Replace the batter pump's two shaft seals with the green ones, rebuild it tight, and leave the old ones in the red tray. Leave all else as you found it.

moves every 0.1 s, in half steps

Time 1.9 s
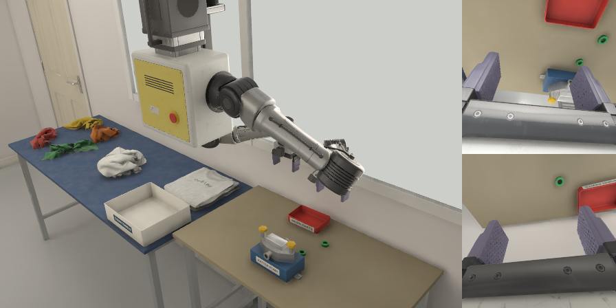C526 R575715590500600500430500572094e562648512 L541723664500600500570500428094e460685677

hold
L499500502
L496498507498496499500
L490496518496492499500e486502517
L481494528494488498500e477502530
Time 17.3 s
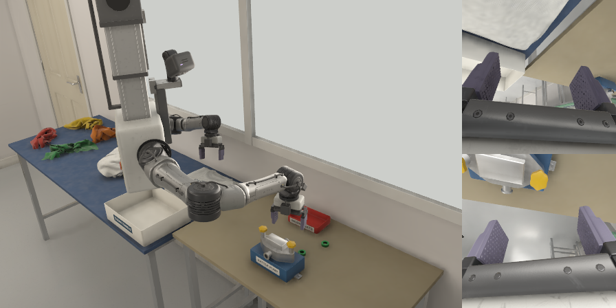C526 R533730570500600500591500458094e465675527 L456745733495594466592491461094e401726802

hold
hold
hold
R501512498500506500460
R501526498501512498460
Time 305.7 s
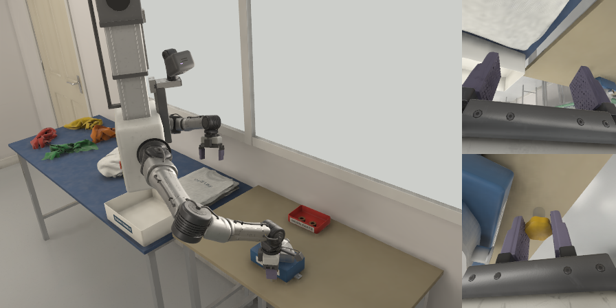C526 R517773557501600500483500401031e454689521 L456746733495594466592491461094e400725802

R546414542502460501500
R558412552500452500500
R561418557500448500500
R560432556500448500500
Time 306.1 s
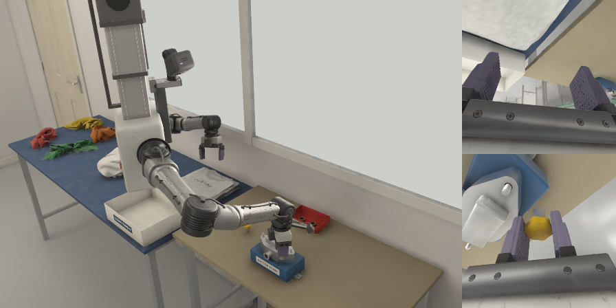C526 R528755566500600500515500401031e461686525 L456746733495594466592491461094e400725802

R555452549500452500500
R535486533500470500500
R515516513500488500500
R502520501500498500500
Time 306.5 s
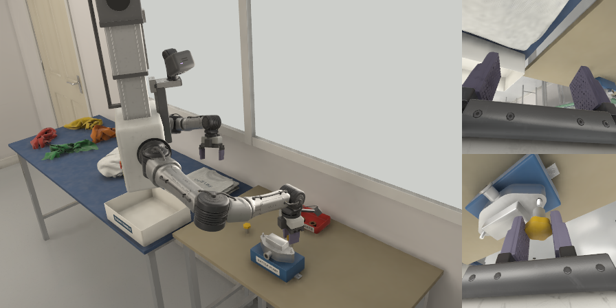C526 R536751574500600500537500407031e469686530 L456746733495594466592491461094e400725802

hold
hold
R500500500
R500502500
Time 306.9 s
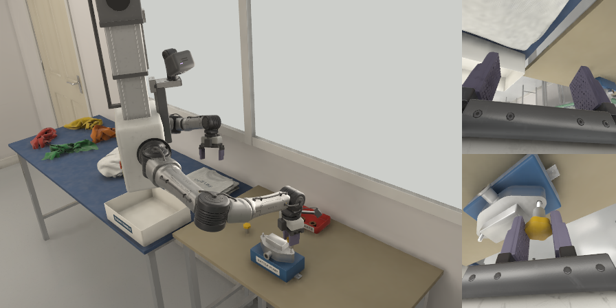C526 R536752574500600500538500407031e469686530 L456746733495594466592491461094e400725802

R500506500
R502508501
R502508501
R500508500
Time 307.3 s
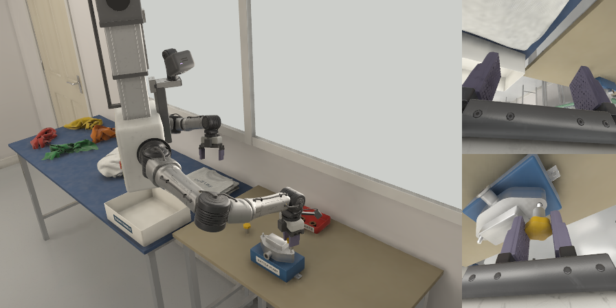C526 R536754574500600500538500407031e470687530 L456746733495594466592491461094e400725802

R500510500
R500510500
R500510500
R498510499
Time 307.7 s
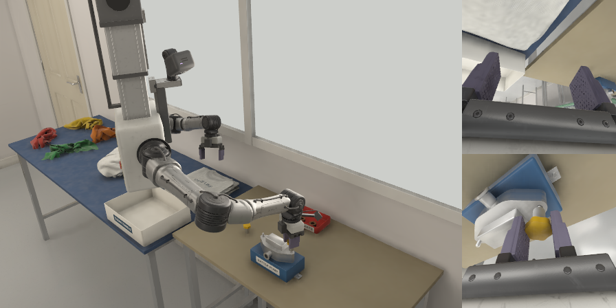C526 R536756574500600500538500407031e470687530 L456746733495594466592491461094e400725802

R498510499
R500510500
R500510500
R500500500
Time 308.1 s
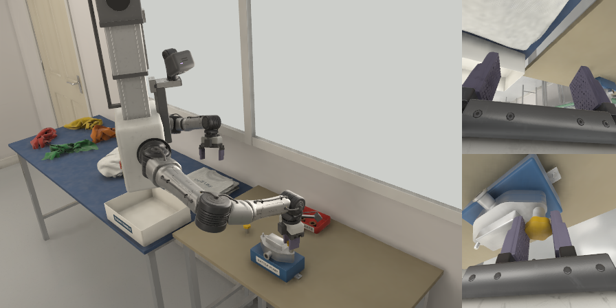C526 R536757574500600500538500407031e470687530 L456746733495594466592491461094e400724802

hold
hold
hold
hold
hold
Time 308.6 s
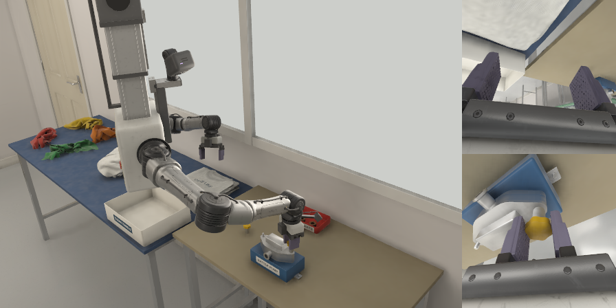C526 R536757574500600500538500407031e470688530 L456746733495594466592491461094e400725802

R500502500500548500500
R500502500500598500500
R500502500500624500500
R500502500500626500500
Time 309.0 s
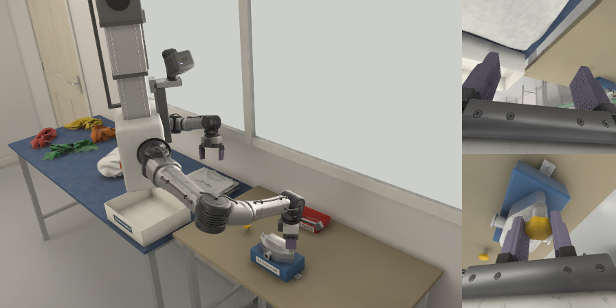C526 R536757574500600500473500404031e470688530 L456746733495594466592491461094e400725802

R500502500500626500500e500500500
R500502500500626500500
R500502500500626500500
R500502500500624500500e500500500
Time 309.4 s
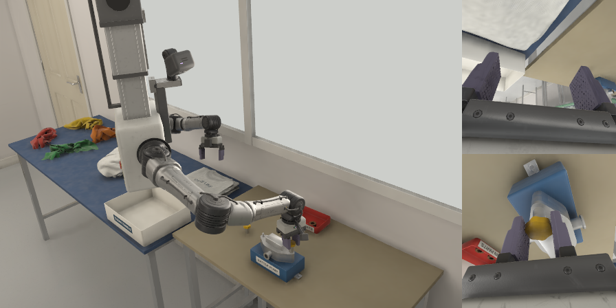C526 R536757574500600500408500460031e470689530 L456746733495594466592491461094e400724802

R500502500502624501500
R500502500502626501500
R500502500500626500500e500500500
R500502500500626500500
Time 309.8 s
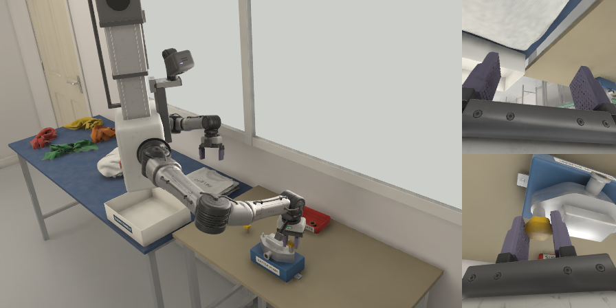C526 R536757574500600500411500546031e470689530 L456746733495594466592491461094e400724802

R500502500500626500500
R500502500500626500500
R500502500502624501500e500500500
R500502500502624501500
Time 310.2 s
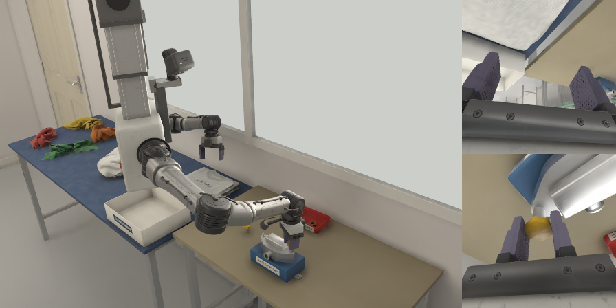C526 R536757574500600500479500598031e470689530 L456746733495594466592491461094e400724802

R500502500500626500500
R500502500500626500500e500500500
R500502500502626501500
R500502500500626500500
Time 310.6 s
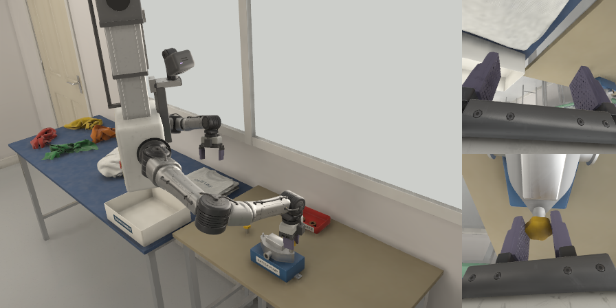C526 R536757574500600500563500578031e470689530 L456746733495594466592491461094e400724802

R500504500500626500500e498500499
R500502500500624500500
R500502500500624500500
R500502500500626500500
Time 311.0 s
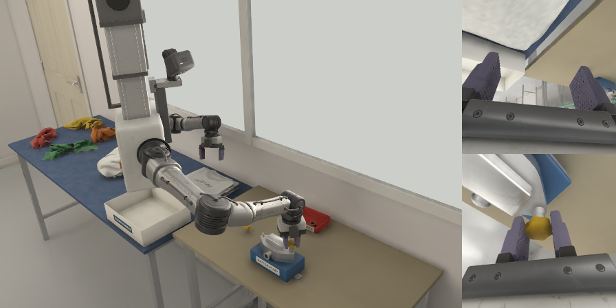C526 R536757574500600500600500501031e470689530 L456746733495594466592491461094e400725802

R500502500500626500500e500498500
R500504500500618500510
R500504500500576500509
R500502500500530500500
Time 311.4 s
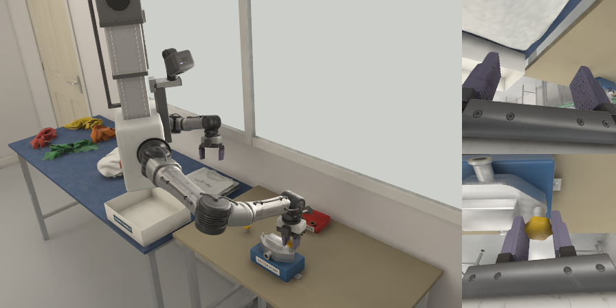C526 R536757574500600500579500438031e470689530 L456746733495594466592491461094e400724802

hold
R500502500500500500500
hold
R500500500
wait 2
R500500500500450500500
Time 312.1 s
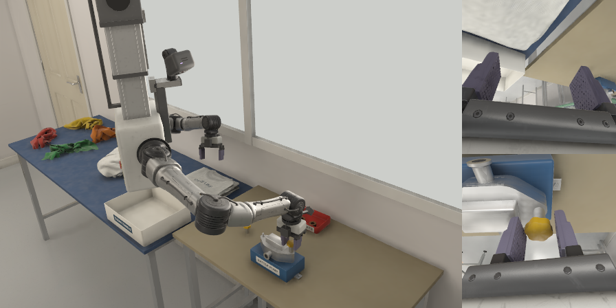C526 R536757574500600500578500438040e470690530 L456746733495594466592491461094e400724802

R500500500500402500500
R500500500500376500500e498496499
R500500500500374500500
R500498500500374500500
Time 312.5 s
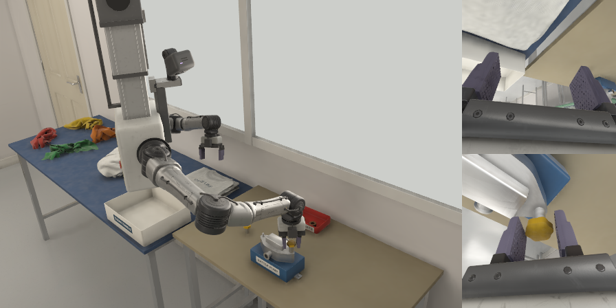C526 R536757574500600500600500499040e470689530 L456746733495594466592491461094e400724802

R500500500500376500500
R500500500500374500500e498496499
R500500500500374500500
R500500500500374500500
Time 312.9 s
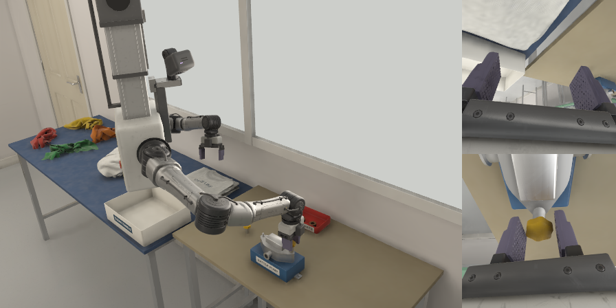C526 R536757574500600500554500584040e470689530 L456746733495594466592491461094e400724802

R500500500500376500500
R500500500500374500500e500496500
R500500500500374500500
R500500500500374500500
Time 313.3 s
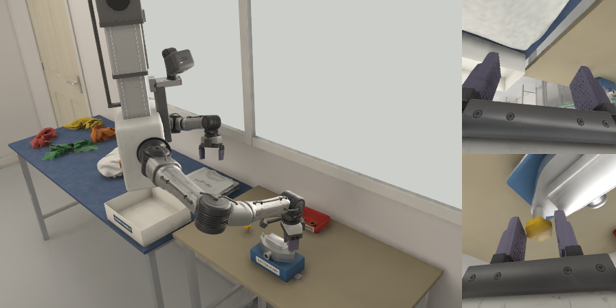C526 R536757574500600500469500595040e470689530 L456746733495594466592491461094e400724802

R500500500500374500500
R500500500500374500500e504492501
R500500500500376500500
R500498500500376500500
